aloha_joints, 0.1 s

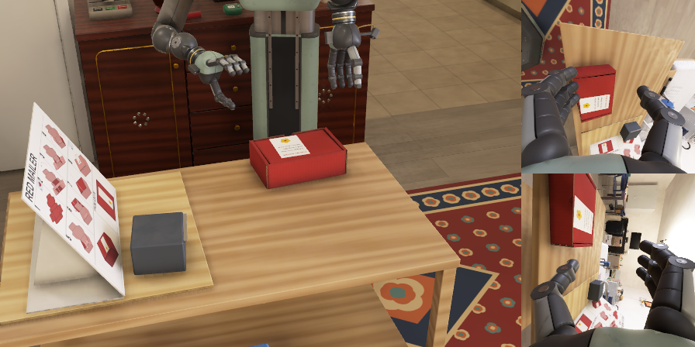R joints -22 25 3 136 -43 -15 29, 454 -95 189, 68 69 -23, 9 23 97, 89, tips 0 -54 145, 23 53 146, 0 53 147, -23 52 147. L joints 123 38 -121 134 -73 -8 24, 471 209 219, 35 12 -93, 86 35 37, 89, tips 0 54 145, 23 -53 147, 0 -53 147, -23 -53 147. Torso joints 732. Base. Camera 2144 166 934, -85 -10 -51, -10 99 -2
[2.155, 0.661, -2.111, 2.342, -1.280, -0.142, 0.412, 0.71, 0.000, 0.054, 0.145, 0.023, -0.053, 0.147, 0.000, -0.053, 0.147, -0.023, -0.053, 0.147, -0.382, 0.433, 0.060, 2.376, -0.743, -0.266, 0.502, 0.71, 0.000, -0.054, 0.145, 0.023, 0.053, 0.146, 0.000, 0.053, 0.147, -0.023, 0.052, 0.147, 0.732, 0.000, 0.000, 0.000]

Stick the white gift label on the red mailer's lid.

done
